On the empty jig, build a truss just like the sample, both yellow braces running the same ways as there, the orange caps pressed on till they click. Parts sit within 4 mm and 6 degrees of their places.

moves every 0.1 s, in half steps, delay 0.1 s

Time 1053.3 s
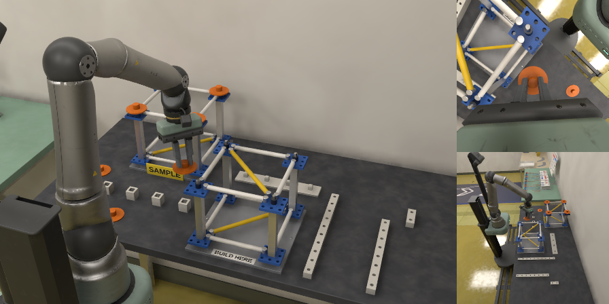C532 R470702556507599485409500458021e423603496

R601460512
R607470510
R609476509
R609476509
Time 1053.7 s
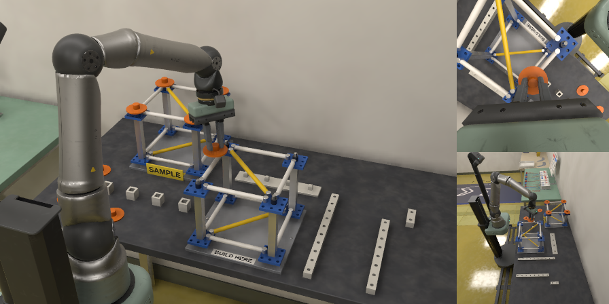C532 R491692558507599484409500458021e424607509

R607476510
R607478510
R607480510
R609488509
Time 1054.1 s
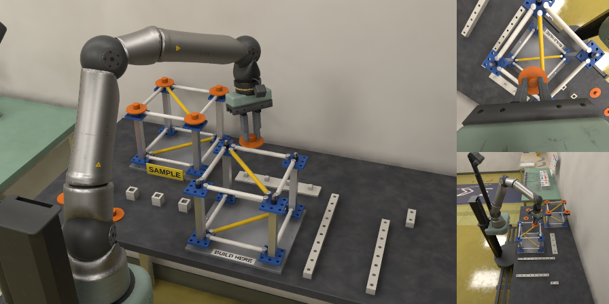C532 R515686560507599484409499458021e434614524

R606500508
R586526508
R563546505
R532544503
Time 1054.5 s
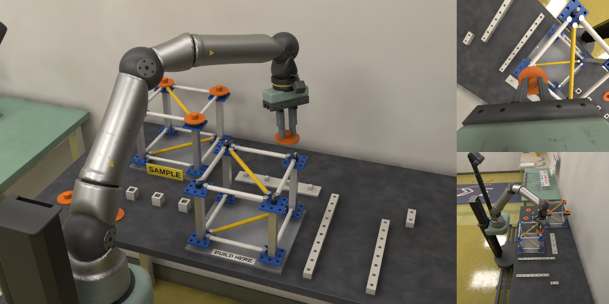C532 R538687562506599484409499458021e451625534

R510532502
R500518500
hold
hold
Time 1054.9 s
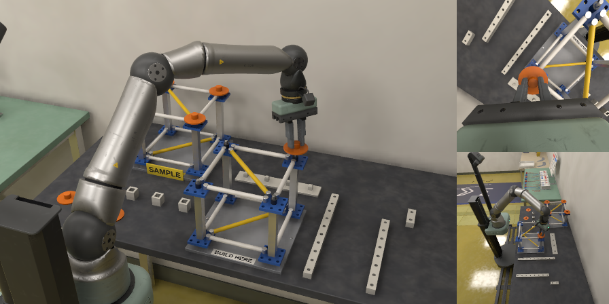C532 R542695563507599484409500458021e455629537

hold
R497506499
R497512499
R499516498
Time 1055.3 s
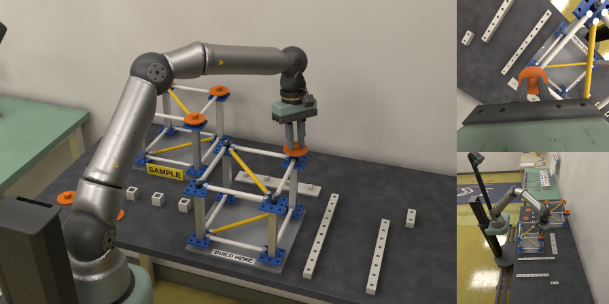C532 R542696562507599484409500458021e455629537

R500518500
R500516500
R500514500
R500512500
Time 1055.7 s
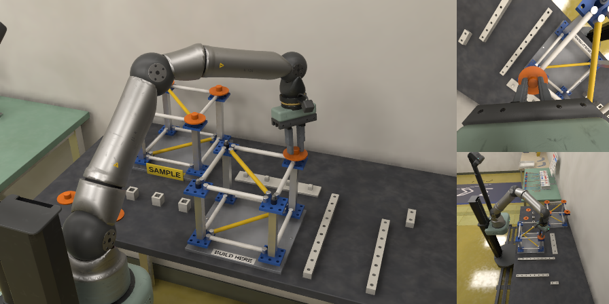C532 R542699562507599484409500458021e455629537

R500510500
R500510500
R500510500
R500512500
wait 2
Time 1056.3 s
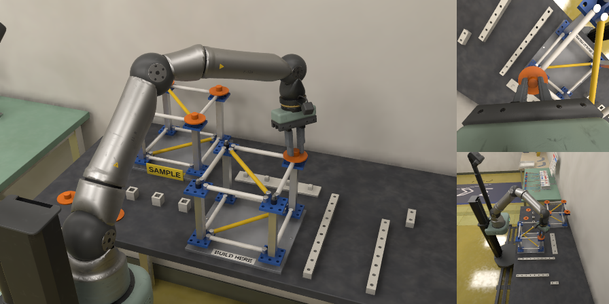C532 R542700562507599485409500458021e455629537

R500506500501500502515
R500502500
R500496500
hold
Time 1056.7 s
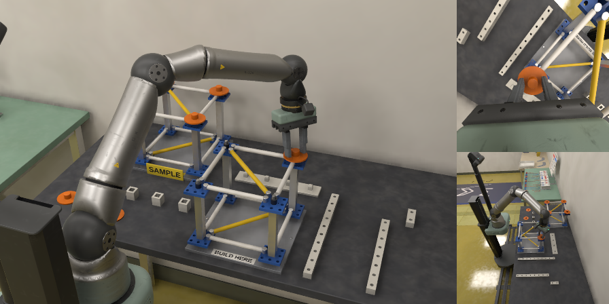C532 R542701562507599485409500458036e455629537

hold
hold
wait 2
R499486503
R495472504
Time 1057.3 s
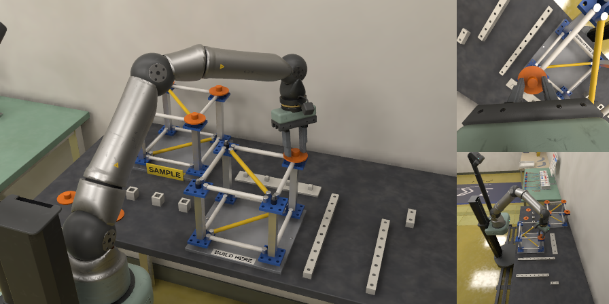C532 R542700563507599485409500458036e455629537

R483460505
R466456508500498500500
R436468508502496499500e446466487
R408486505503496501500
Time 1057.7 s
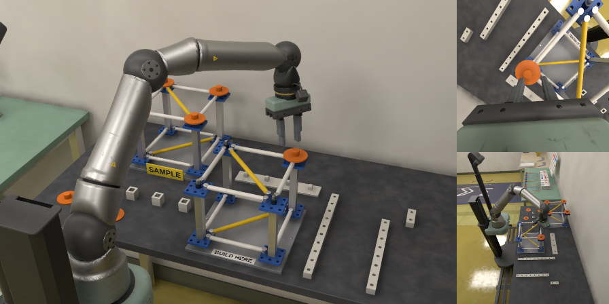C532 R536691564507599485410500457036e452626535

R393500505502496504500
R394510503502496504500
R394516503501496502500
R392518502503494503500
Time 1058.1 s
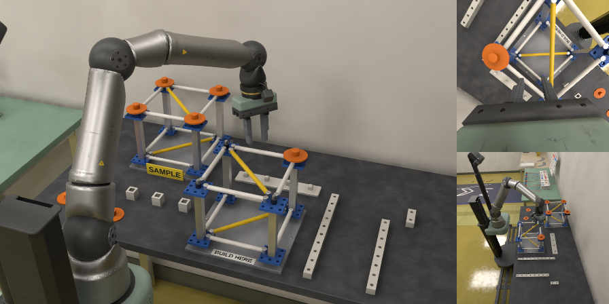C532 R513692565506599487411500454036e435616528

R394520503503494503500
R396522502502494504500
R394526503502494504500
R396526502503494503500
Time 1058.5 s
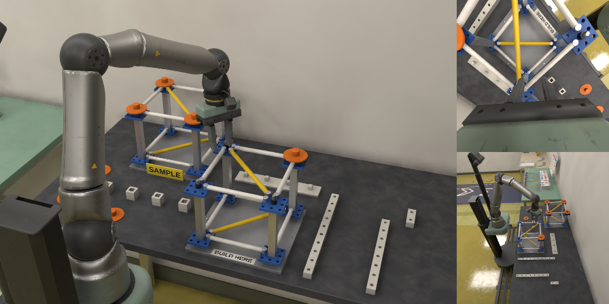C532 R489697566505599490413499450036e425609515

R395526500504494505500
R396528502504494505500
R396530502503494503500
R395532500503492503500
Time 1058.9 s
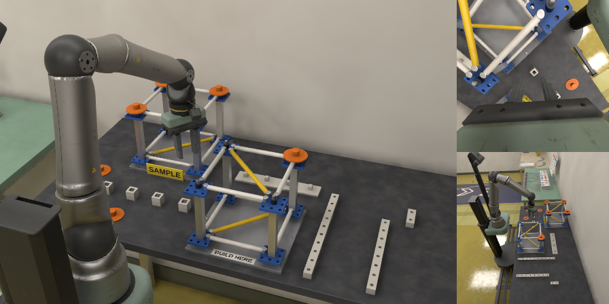C532 R466703566503600493416499446036e421605502

R397534499503492503500
R398536501503494503500
R399538503503494503500
R400542502503494503500
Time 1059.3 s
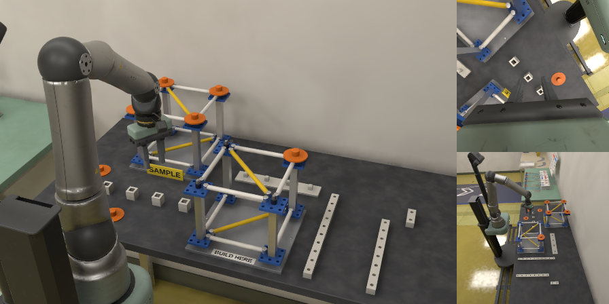C532 R443711566502600496419500441036e420603496

R404548501503494503500
R406554500503496503500
R413562501503496503500
R425570503503496503500
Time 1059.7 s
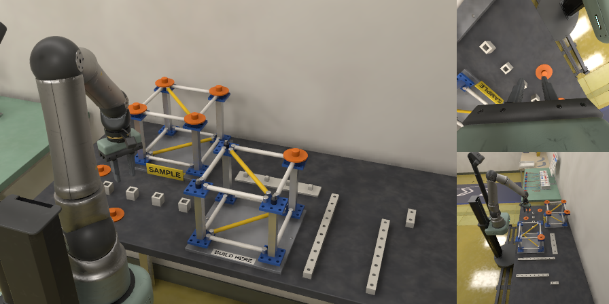C532 R421723566501600498421500438036e415604499

R444576501503496501500
R465574500503496501500e454522555
R485556500
R496536502
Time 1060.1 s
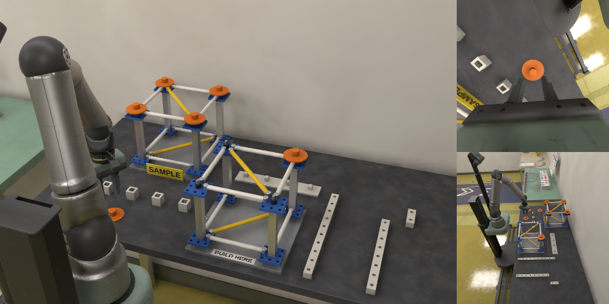C532 R410739567501600500423500436036e405608510

R502518499
hold
hold
hold
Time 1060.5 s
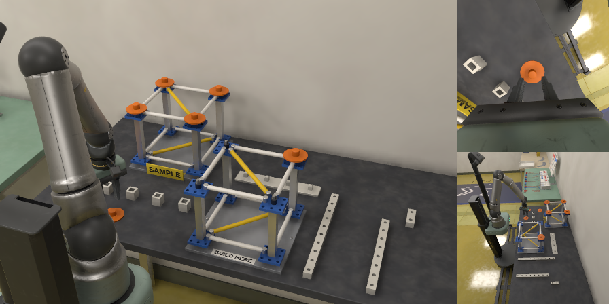C532 R410742567500600500423500436036e403610514

R501508502
R501518502
R501528502
R500532500
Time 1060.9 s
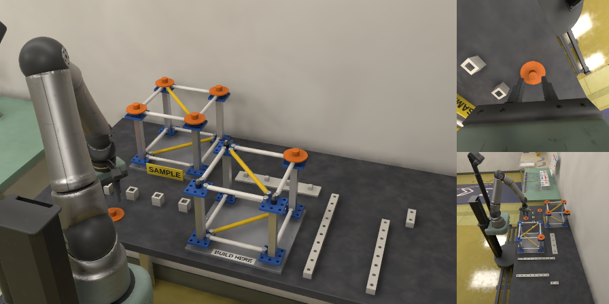C532 R410745567500600500423500436036e403611516

R500532500
R500528500
R500522500
R500514500
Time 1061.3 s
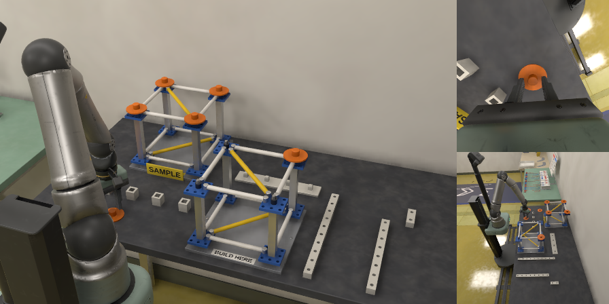C532 R410752567500600500423500436036e402614522

R500508500
R500504500
R500502500
hold
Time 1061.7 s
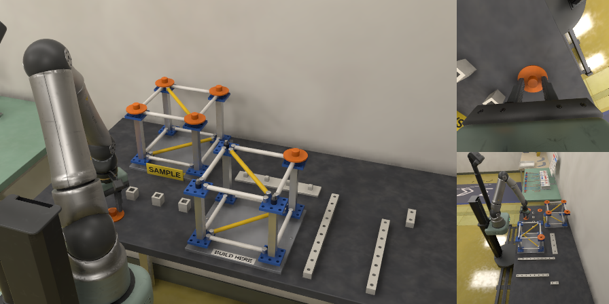C532 R410754567500600500423500436036e401615525

hold
R500500500498500501464
hold
hold
R500500500
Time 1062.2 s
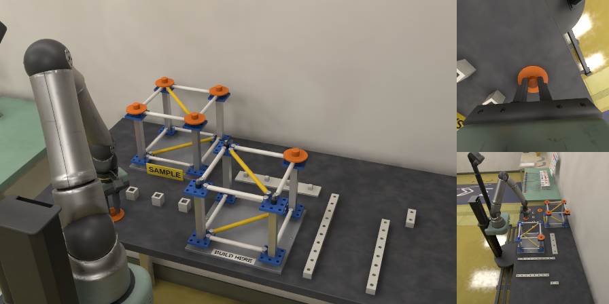C532 R410754567500600499423500436021e402615525

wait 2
R500486500
R500468500
R504442498
R509420496
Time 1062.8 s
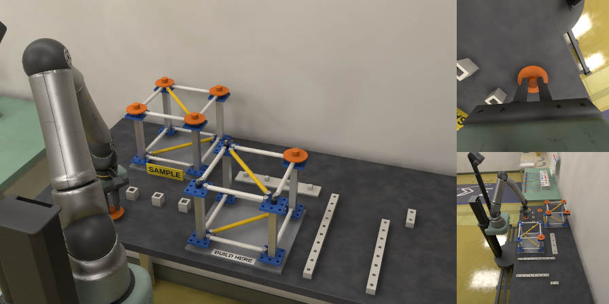C532 R410750567500600500423500436021e402614522

R520406491500500500500
R533404486
R546406480
R557412475
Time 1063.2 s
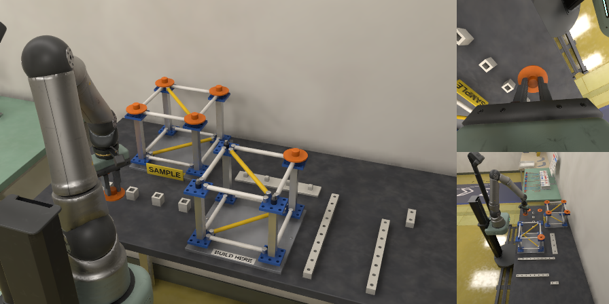C532 R415730565499600500423500436021e410605503

R568420470
R577430466
R582438464
R588446461
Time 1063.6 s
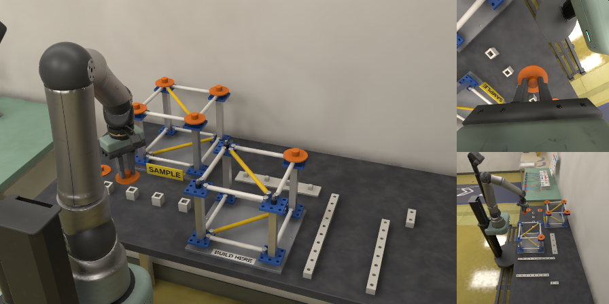C532 R429712558499600500423500436021e425602484

R592452460
R593458459e532510444
R594464461e527510451
R595468458e519510459
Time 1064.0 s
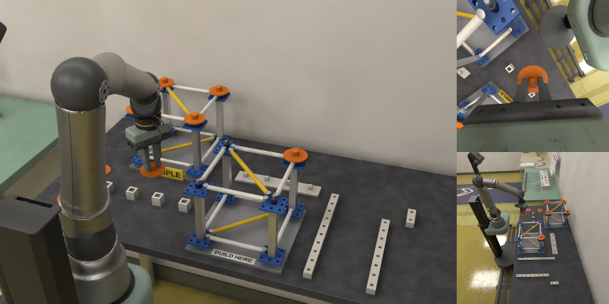C532 R449701549499600500423499436021e434604469

R597470457e512508468
R599474457e507506477
R600476458e505504487
R599478457e505502496
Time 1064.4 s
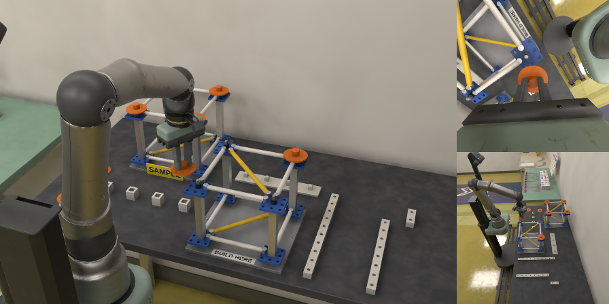C532 R471695540499600500423499436021e438606461

R599480457e506500504
R599480457e507498512
R601482456e513498519
R601488456e523502518
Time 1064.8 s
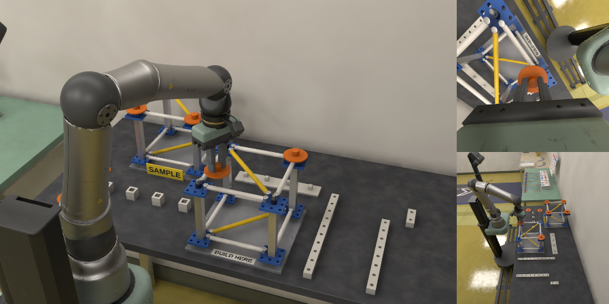C532 R493690530499600500423499436021e440606461

R601492458e543510503
R598498459e562520486
R584516463e565526478
R568532470e558526479
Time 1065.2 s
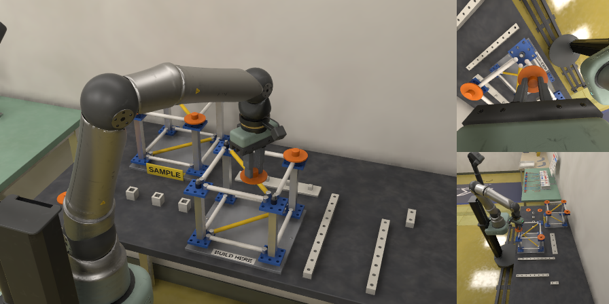C532 R515688520499600500423499436021e449608462

R538534483e538518488
R514530496e519510494
R501516502
hold
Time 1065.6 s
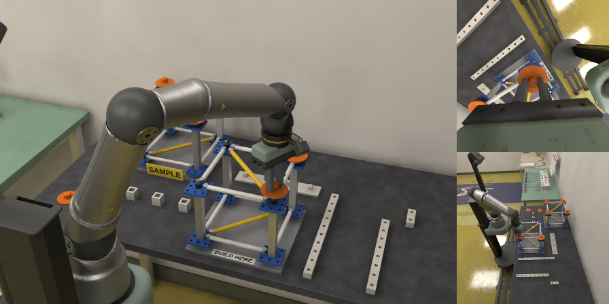C532 R524695516499600500423499436021e459613458

hold
hold
R499506503
R499512503
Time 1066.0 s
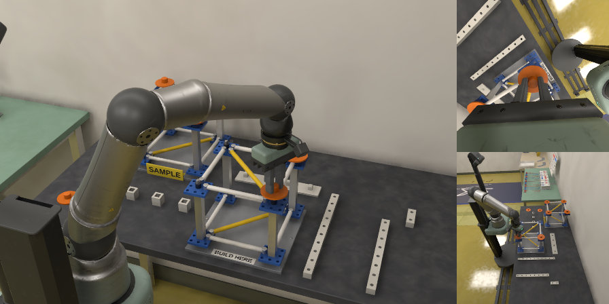C532 R524696516500600500423500436021e459613458

R500516500
R500516500
R500516500
R500514500
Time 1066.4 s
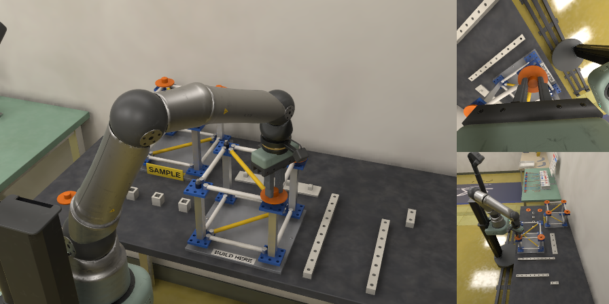C532 R524699516500600500423500436021e460614458

R500512500
R500510500
R500512500
R500514500
R500514500500500500500
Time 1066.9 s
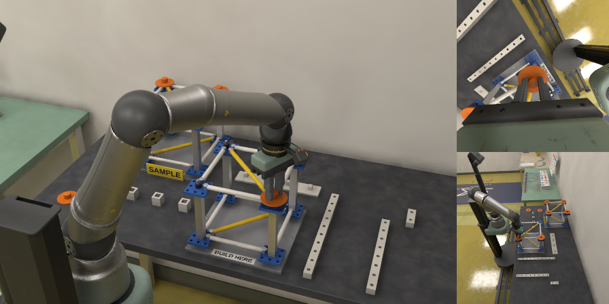C532 R524701516500600500423500436021e461614458

hold
hold
R499508498498500501515
R499504498
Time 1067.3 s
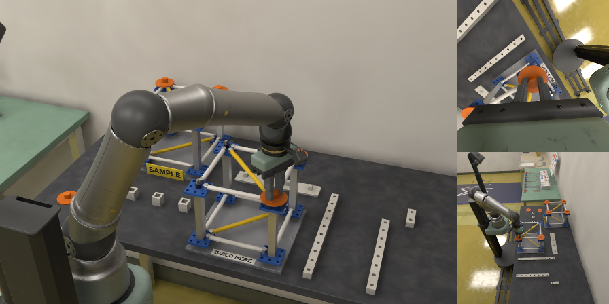C532 R524701516500600500423500436021e461614458

R500500500
hold
hold
hold
R500500500
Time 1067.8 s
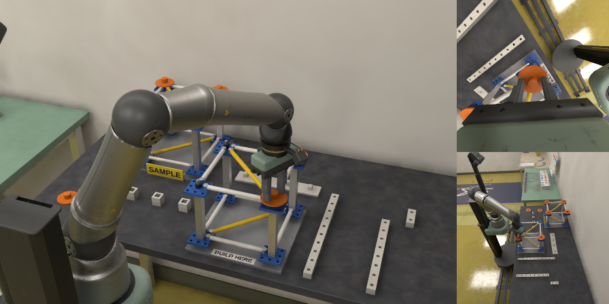C532 R524701516500600499423499436036e461614459

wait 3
Re489490516
Re482484528
R498494501e481486526
R500482500e482490514
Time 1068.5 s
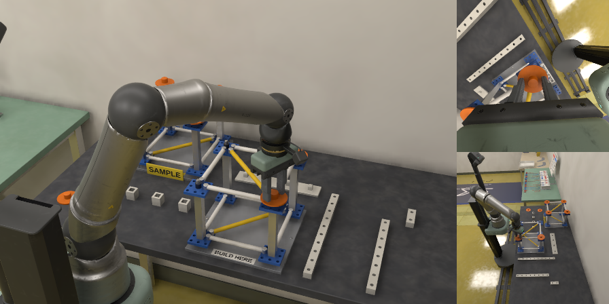C532 R524701516500600499423499436036e459612462

R497468503
R486456513
R466456528
R440468548500498500500
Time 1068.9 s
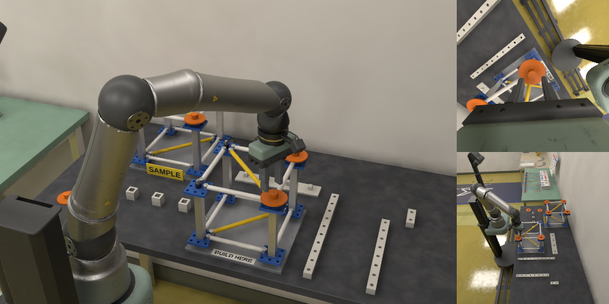C532 R522693518500600499423500436036e454610465

R423486562
R416498568501496502500
R414506568501496502500
R414512568500496500500
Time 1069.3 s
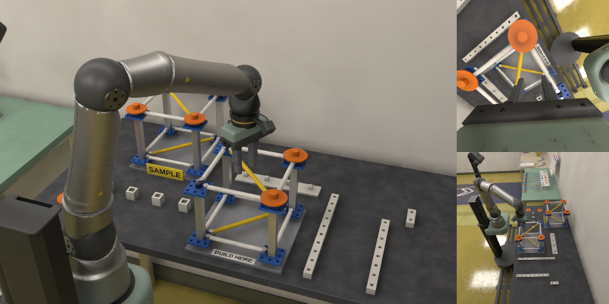C532 R505690532500600499425499434036e443605473

R415514570500496500500
R417516569501496502500e463496534
R416518568503496501500e458496538
R414518568502494499500e444498551
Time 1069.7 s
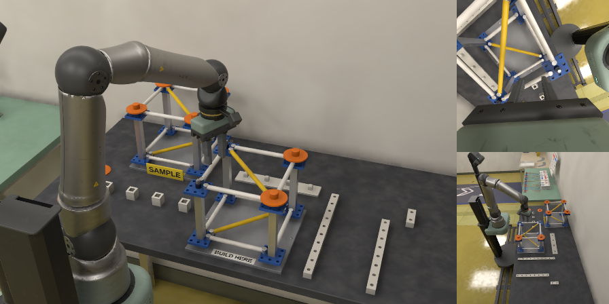C532 R486694547500600499427499432036e432603483

R414522568500494500500e444502555
R415522570501494502500
R420522566501496502500
R417520569501494502500
